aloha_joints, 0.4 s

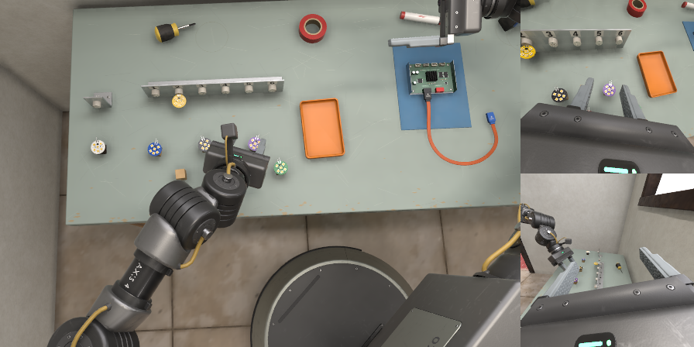R joints -3 54 48 118 -64 24 -129, 456 -436 324, 71 70 -7, 67 -65 36, 110. L joints 73 3 -85 92 -49 -29 -84, 524 -161 79, 30 -61 -73, -90 -44 0, 48. Torso joints 631. Camera 349 -4 964, 12 -14 -98, -74 -67 0
[1.274, 0.059, -1.489, 1.600, -0.859, -0.500, -1.469, 0.44, -0.060, 0.950, 0.829, 2.059, -1.109, 0.424, -2.255, 1.00, 0.631]

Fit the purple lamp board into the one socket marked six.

[1.266, 0.061, -1.491, 1.622, -0.851, -0.501, -1.476, 0.44, -0.061, 0.950, 0.830, 2.060, -1.109, 0.423, -2.255, 1.00, 0.631]
